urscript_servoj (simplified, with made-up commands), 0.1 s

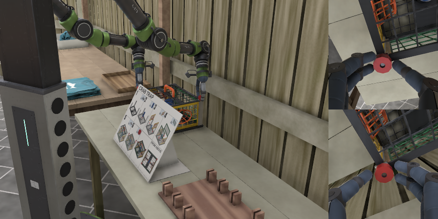R joints 16 33 46 -29 -104 -51, 574 -413 952, 2 2 -100, 83 56 3, 36, tips 0 -27 145, 12 26 146, -12 26 146. L joints -24 35 43 33 -98 59, 552 -55 953, 2 2 -100, -82 -58 -3, 28, tips 0 24 145, 12 -21 147, -12 -22 147. Torso joints 832. Base. Camera -1006 -1081 1582, 81 45 -38, 49 -87 0
right: servoj([0.2782, 0.5758, 0.8089, -0.5136, -1.8178, -0.8933])
right: rq_move(182)
right: set_thumb([0.000, -0.027, 0.145])
right: set_index([0.012, 0.026, 0.146])
right: set_middle([-0.012, 0.026, 0.146])
left: servoj([-0.4274, 0.6120, 0.7469, 0.5716, -1.7101, 1.0218])
left: rq_move(199)
left: set_thumb([0.000, 0.024, 0.145])
left: set_index([0.012, -0.021, 0.147])
left: set_middle([-0.012, -0.022, 0.147])
set_torso([0.832])
set_base([0.000, 0.000, 0.0000])

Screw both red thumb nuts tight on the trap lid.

right: servoj([0.2777, 0.5739, 0.8133, -0.5139, -1.8200, -0.8940])
right: rq_move(181)
right: set_middle([-0.012, 0.027, 0.146])
left: servoj([-0.4117, 0.5132, 0.9152, 0.6588, -1.5597, 1.3534])
left: rq_move(189)
left: set_thumb([0.000, 0.025, 0.145])
left: set_index([0.012, -0.023, 0.147])
left: set_middle([-0.012, -0.025, 0.147])
set_base([0.000, 0.000, 0.0002])
